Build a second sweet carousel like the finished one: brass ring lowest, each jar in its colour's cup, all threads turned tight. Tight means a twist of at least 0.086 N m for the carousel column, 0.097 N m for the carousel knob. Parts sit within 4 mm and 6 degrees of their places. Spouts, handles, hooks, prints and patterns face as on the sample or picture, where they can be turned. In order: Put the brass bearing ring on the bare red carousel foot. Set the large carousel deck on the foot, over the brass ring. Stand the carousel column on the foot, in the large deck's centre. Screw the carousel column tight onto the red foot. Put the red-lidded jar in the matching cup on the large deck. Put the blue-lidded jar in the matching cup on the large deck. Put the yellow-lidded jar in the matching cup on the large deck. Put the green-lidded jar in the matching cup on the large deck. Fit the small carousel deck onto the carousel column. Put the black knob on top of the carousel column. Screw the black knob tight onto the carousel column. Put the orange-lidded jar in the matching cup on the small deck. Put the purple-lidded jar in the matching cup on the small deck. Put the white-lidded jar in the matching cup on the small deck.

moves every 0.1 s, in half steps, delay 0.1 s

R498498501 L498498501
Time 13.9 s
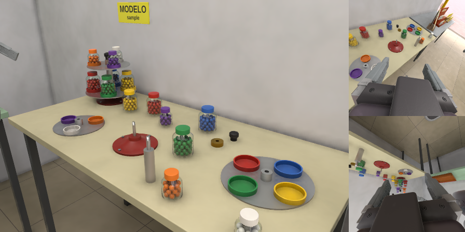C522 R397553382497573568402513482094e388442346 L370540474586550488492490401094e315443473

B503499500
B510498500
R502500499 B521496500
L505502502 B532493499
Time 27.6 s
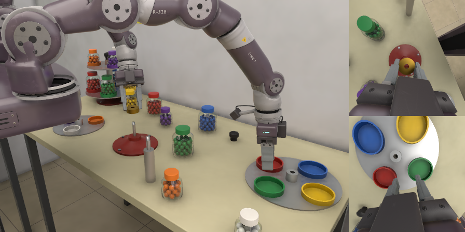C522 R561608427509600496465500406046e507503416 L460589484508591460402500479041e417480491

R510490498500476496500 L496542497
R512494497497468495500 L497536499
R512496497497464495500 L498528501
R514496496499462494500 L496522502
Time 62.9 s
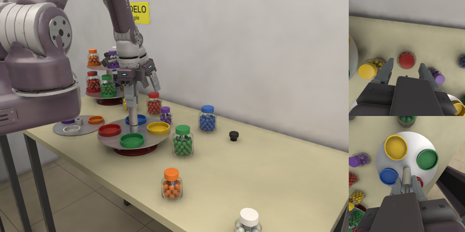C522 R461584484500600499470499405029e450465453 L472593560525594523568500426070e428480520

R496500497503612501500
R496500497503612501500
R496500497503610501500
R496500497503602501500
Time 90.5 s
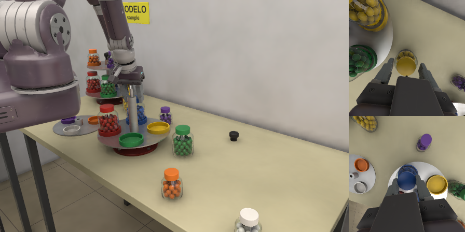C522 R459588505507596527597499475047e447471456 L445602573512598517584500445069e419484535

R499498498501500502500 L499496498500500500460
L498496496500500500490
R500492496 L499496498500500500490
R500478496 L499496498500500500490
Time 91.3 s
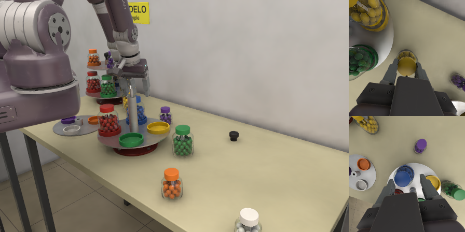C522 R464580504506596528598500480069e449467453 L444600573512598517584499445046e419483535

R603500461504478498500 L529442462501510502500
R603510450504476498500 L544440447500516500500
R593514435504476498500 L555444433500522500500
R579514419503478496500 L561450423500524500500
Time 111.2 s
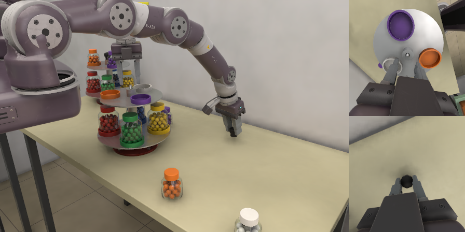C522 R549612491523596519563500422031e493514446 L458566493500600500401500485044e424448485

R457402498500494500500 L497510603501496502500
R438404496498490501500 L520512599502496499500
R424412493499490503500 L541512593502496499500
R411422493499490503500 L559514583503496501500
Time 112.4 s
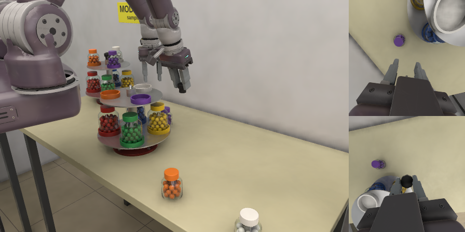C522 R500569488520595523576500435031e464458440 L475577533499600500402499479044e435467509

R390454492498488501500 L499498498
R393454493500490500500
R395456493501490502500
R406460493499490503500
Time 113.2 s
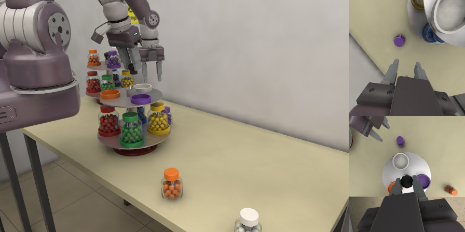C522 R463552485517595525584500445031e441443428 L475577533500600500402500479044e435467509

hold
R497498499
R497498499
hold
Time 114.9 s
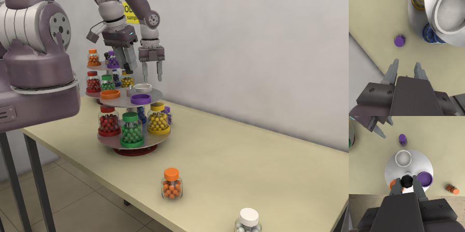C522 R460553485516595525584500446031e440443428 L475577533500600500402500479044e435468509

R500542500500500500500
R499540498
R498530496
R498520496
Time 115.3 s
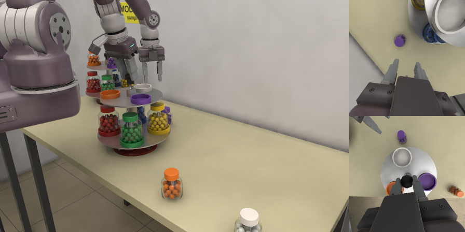C522 R461561485516596525584500446031e441447433 L475577533500600500402500479044e435468509

R498514496
R499508498
hold
hold
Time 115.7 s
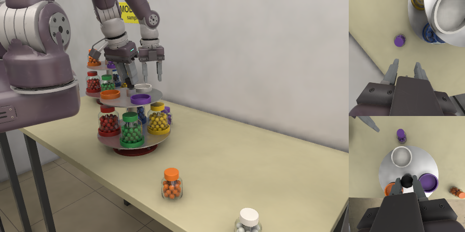C522 R461564485516596525584500446031e441450434 L475577533500600500402500479044e435467509

R499502498500500500511
hold
hold
hold
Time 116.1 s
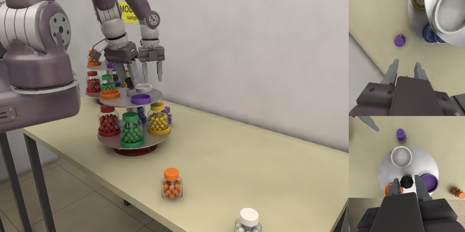C522 R461564485516596525584500446042e442450434 L475577533500600500402500479044e435468509

hold
R498498496496498502500
R499500498490494507500
R499502498483490510500
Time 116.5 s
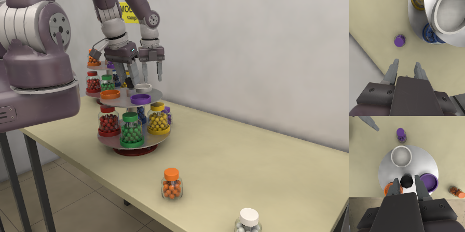C522 R461564484515596523585500447042e442450435 L475577533500600500402500479044e435467509

R499504498479488512500
R496504497475486514500
R496502495475486514500
R496500497481488511500
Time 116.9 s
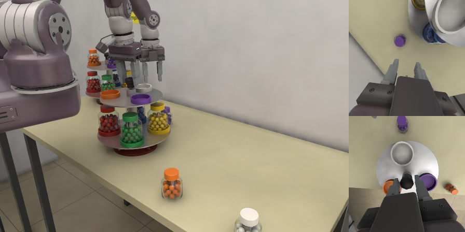C522 R460565485504600508589500455042e445450441 L475577533500600500402500479044e435467509

R499498498487486506500
R498500496494456501500
R499500498497420499500
R498498496500402500500
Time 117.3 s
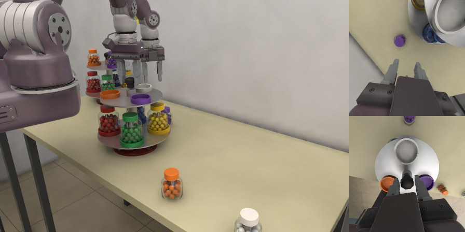C522 R460565484500600500598500478042e447452444 L475577533500600500402500479044e435467509

R499498498500398500500
R499498498502398499500
R499498498499398498500
R500498496499398498500
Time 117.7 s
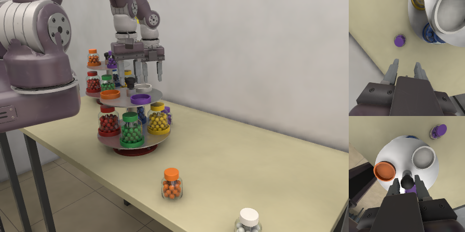C522 R460565485500600500587500549042e447452444 L475577533500600500402500479044e435467509

R498500496499398498500
R499500498502398499500
R499498498502398499500
R499498498500398500500
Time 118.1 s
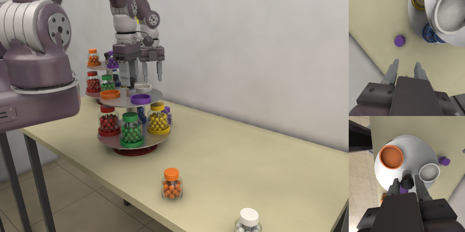C522 R460565484500600500531500595042e447452444 L475577533500600500402500479044e435467509

R499498498499398498500
R499498498499398498500
R499498498500400500500
R499498498500398500500
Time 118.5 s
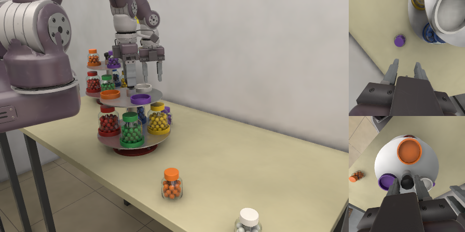C522 R460565484500600499459501591042e447452444 L475577533500600500402500479044e435467509

R499498498502404499500
R498498496502440499500
R498498496500478500500
hold
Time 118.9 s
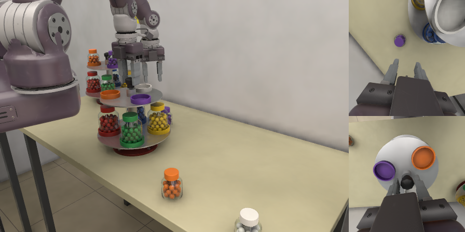C522 R460565484500600500418500557042e447452444 L475577533500600500402500479044e435467509

R499500498500500500500
R499500498500502500483
R499498498500510500500
R500498500500524500500
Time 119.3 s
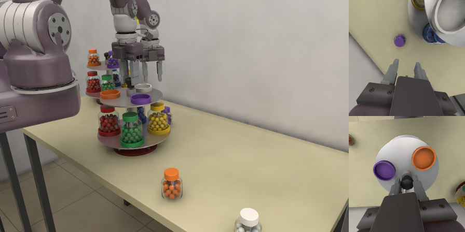C522 R460565484500600500418500557032e447452444 L475577533500600500402500479044e435467509

R500498500500556500500
R499498498502590499500
R499498498503608501493
R502498499501610502504
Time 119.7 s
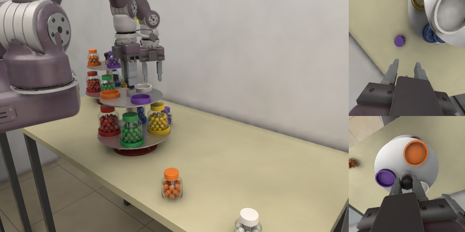C522 R460565484500600500454500589031e447452444 L475577533500600500402500479044e435467509

R501498497501610502500
R501498497503612501500
R501498497502612499500
R501498497502610499500
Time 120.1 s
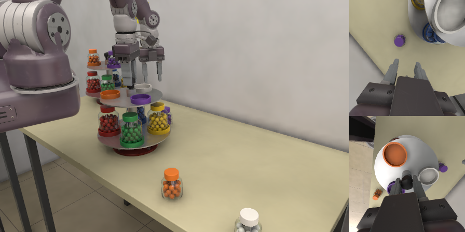C522 R460565485500600499532501595031e447452444 L475577533500600500402500479044e435467509

R501498497503610501500
R501498497503612501500
R501498497502612499500
R501498497500610500500
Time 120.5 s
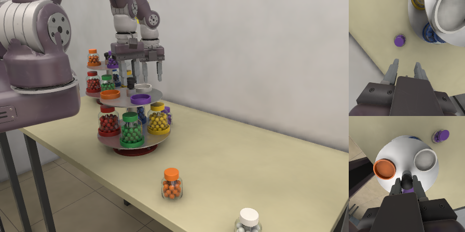C522 R460565485500600500591500542031e447453444 L475577533500600500402500479044e435467509

R500498496500610500500
R500498496500612500500
R498498496500612500500
R498498496501610502500
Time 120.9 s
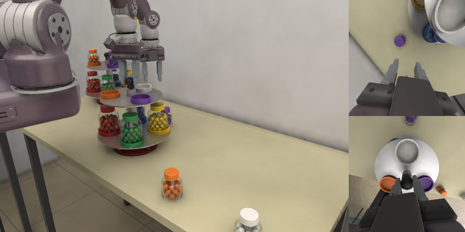C522 R461565485500600500593500464031e447453444 L475577533500600500402500479044e435467509

R498498496501610502500
R498498496501610502500
R498498496503612501500
R498498496501612502500
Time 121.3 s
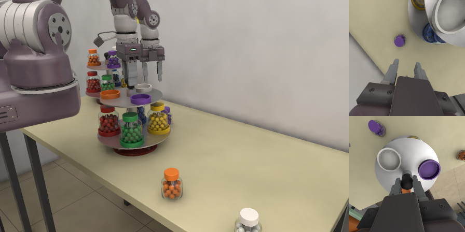C522 R461565485500600499539499408031e447453444 L475577533500600500402500479044e435467509

R499498498501612502500
R499498498503610501500
R497498499503612501500
R497498499503612501500
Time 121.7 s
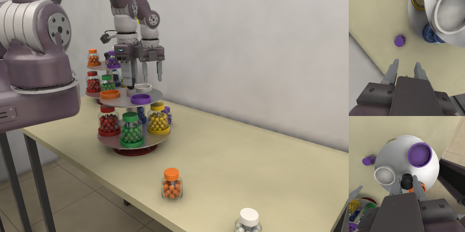C522 R461565484500600499460499408031e447453444 L475577533500600500402500479044e435467509

R499498498502610499500
R499498498502610499500
R499498498502610499500
R499498498502604499500
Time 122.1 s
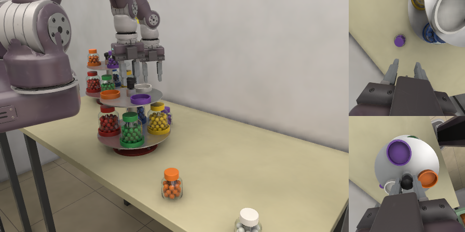C522 R460565484500600499406500465031e447453444 L475577533500600500402500479044e435467509

R499498498502566499500
R500498500502526499500
hold
hold
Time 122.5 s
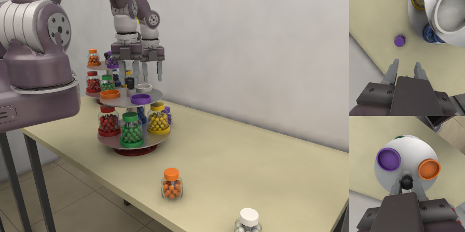C522 R460566484500600499400500504031e447453444 L475577533500600500402500479044e435467509

R499498498502494499510
R499498498502482499500
R499498498500446500500
R499498498500410500500
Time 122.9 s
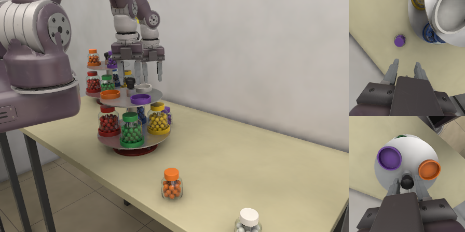C522 R461565485500600500400500494041e447453443 L475577533500600500402500479044e435467509

R498500496500392500500
R498500496501390497500
R499498498501388497500
R499498498500388500500
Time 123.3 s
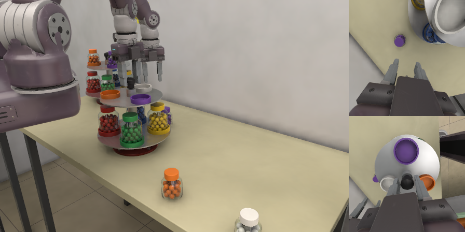C522 R461566485500600500432500426041e447453443 L475577533500600500402500479044e435467509

R499498498500390500500
R499498498499390498500
R499498498499388498500
R498498496500388500500
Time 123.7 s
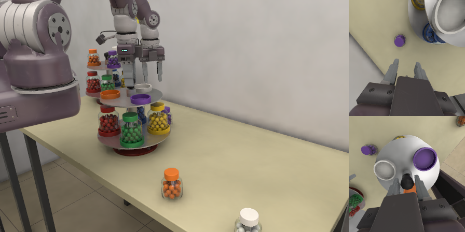C522 R461565485500600500506500400041e447453443 L475577533500600500402500479044e435467509

R498498496500388500500
R499498498499390498500
R499498498499388498500
R499500498500388500500
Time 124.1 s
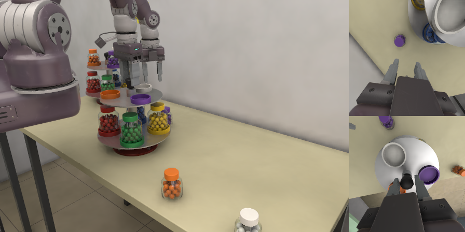C522 R461565485500600500577500436041e447453443 L475577533500600500402500479044e435467509

R499498498500388500500
R499498498500390500500
R499498498501388497500
R499500498501388497500e501496506 Le500504500
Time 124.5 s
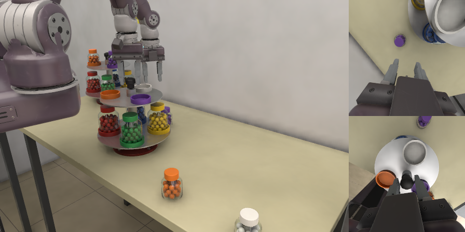C522 R461565485500600500599500511041e447453443 L475577533500600500402500479044e435467509

R498498496499390498500
R498498496499390498500
R499498498500388500500
R499500498500388500500
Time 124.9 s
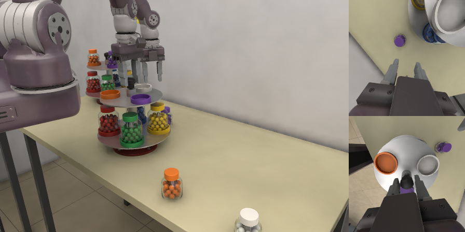C522 R461565485500600500560500580041e447452444 L475577533500600500402500479044e435468508

R498500496500388500500
R498498496499388498500
R499498498501390497500
R499498498502388499500
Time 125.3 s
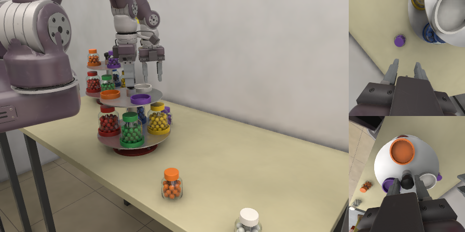C522 R461565484500600499484501599041e447453444 L475577533500600500402500479044e435468508

R499498498500388500500
R499498498499396498500
R499498498500434500500
hold
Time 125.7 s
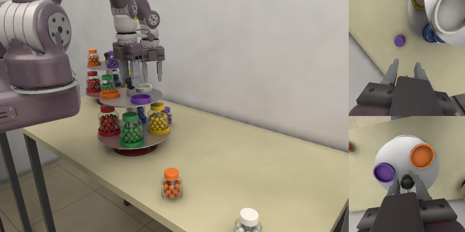C522 R461565485500600500420500560041e447453444 L475577533500600500402500479044e435468508

hold
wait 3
R498500496
hold
hold
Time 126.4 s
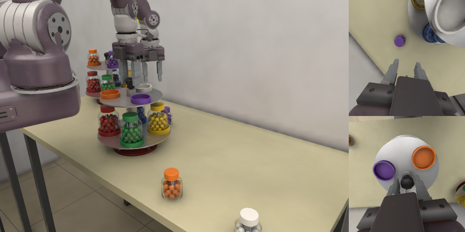C522 R461565484500600500418500557041e447453444 L475577533500600500402500479044e435468508

hold
R499498498500508500484
R499498498500522500500
R499498498500556500500
R499500498500590500500
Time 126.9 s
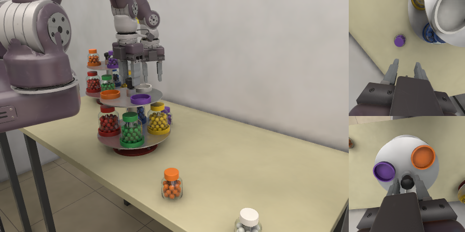C522 R461566484500600500422500563041e447453444 L475577533500600500402500479044e435468508

R499500498500608500500
R498498496500610500500
R500498496500610500500
R500498496500610500500
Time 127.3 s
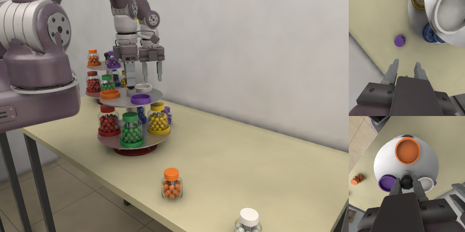C522 R461566485500600500483500598031e447453444 L475577533500600500402500479044e435468508

R498498496500612500493
R498498496501612502504
R501498497501610502500
R499498498501610502500
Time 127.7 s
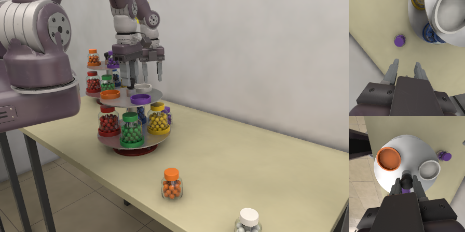C522 R461566484500600500559500581031e447453444 L475577533500600500402500479044e435468508

R499498498500612500500
R501498497500612500500
R501498497501610502500
R501498497503610501500
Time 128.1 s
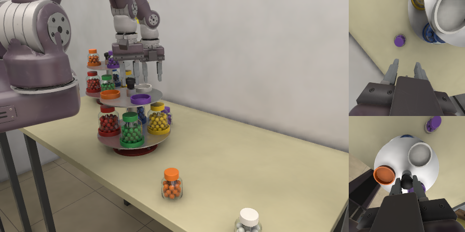C522 R460566484500600499599500513031e447453444 L475577533500600500402500479044e435468508

R501498497501612502500
R501498497501612502500
R501498497501610502500
R501498497503610501500
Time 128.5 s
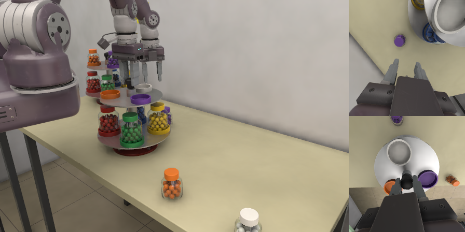C522 R460566484500600499578499438031e447453444 L475577533500600500402500479044e435468508

R501498497503610501500
R501498497503612501500
R501498497503612501500
R501498497503612501500
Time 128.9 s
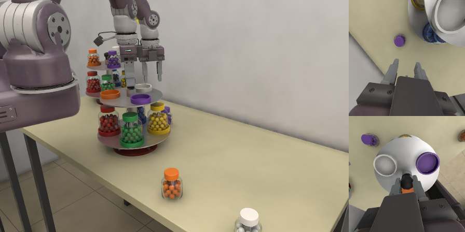C522 R460566485500600499510499400031e447453444 L475577533500600500402500479044e435468508

R501498497503612501500
R501498497502610499500
R500498496502610499500
R500498496502610499500
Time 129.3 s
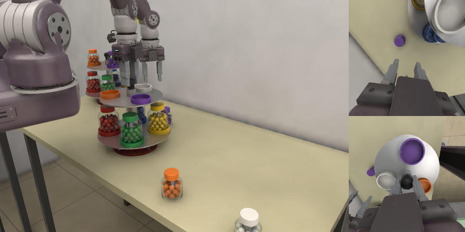C522 R460566485500600499435499424031e447453444 L475577533500600500402500479044e435468508

R500498496502610499500
R500498496502604499500
R500498496500568500500
hold
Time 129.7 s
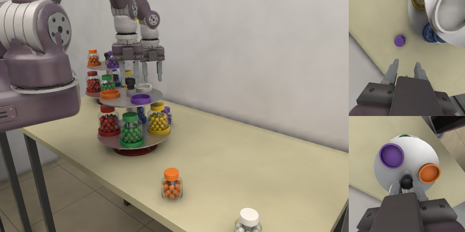C522 R460566485500600500400500493031e447453444 L475577533500600500402500479044e435468508

hold
hold
R500498496500494500510
R500498496500482500500
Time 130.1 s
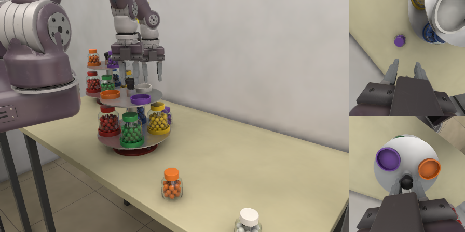C522 R460566485500600500400500504031e447453444 L475577533500600500402500479044e435468508

R500498496499446498500
R501498497501410497500
R499498498502392499500
R499498498500388500500
